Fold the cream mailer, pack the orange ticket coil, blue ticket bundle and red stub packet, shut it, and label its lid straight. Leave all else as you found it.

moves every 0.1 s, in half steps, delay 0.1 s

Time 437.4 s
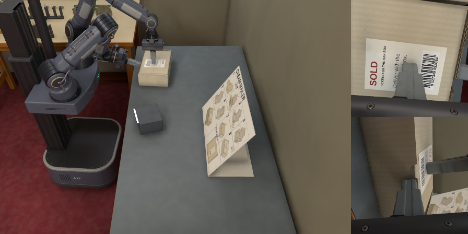C545 R448756613595531495531405498000e417676576 L466753612501598482400502505000e399652627

L459506501
L466506502
L478506501
hold
hold
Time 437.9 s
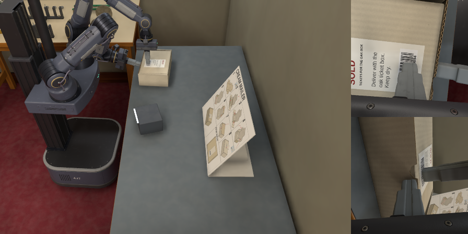C545 R448756613595531495531405498000e417676576 L458753613500598482400501505000e395649628

R484488494500500504540 L493486499
R470476487500500509540 L493464503501500502540
R466460469500500520540 L496440520500500500540e474484516
R474448452500500530540 L496432541500500500540
R480436441503500536540e453418357 L498438564500500500540
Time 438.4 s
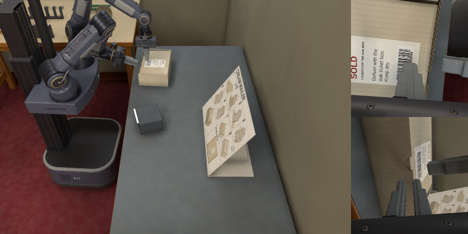C545 R445753612594535495535406498010e414670570 L458749613500599483400501505000e391648630

R480428441502500539528e434424348 L499454581500500500540
R484422444501502537500e412432353 L499464590501500502532
R486420449502500534500e400446374 L496466589
R488432459501500528500 L496466589
R489446470501500522500 L498464593
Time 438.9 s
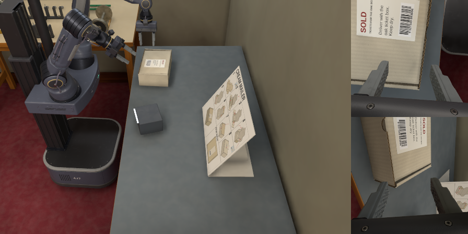C545 R440734596576565495565424496060e396652534 L458735634499598483400500505059e387644642

R493472485 L499466590
L498468589
R499500498500500500500 L498472573e499500522
L499478555e501502513
L497488528e502502505
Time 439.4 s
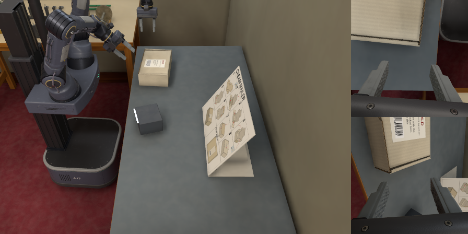C545 R438727592569572496572431496060e386648526 L458727656499598483400500505059e385643652

hold
R498498501
hold
hold
hold
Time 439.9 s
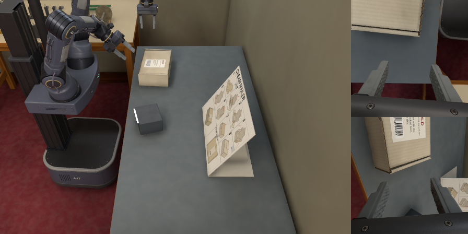C545 R438727592569572496572430496060e386649526 L457725660499599483400500505059e385643653

hold
hold
hold
hold
hold
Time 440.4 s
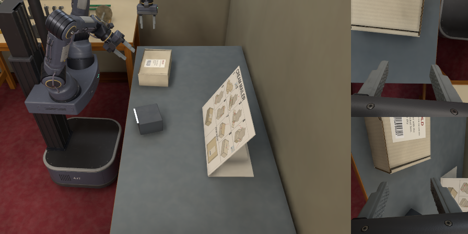C545 R438727592569572496572430496060e386649526 L457725660499599483400500505059e385643653

done
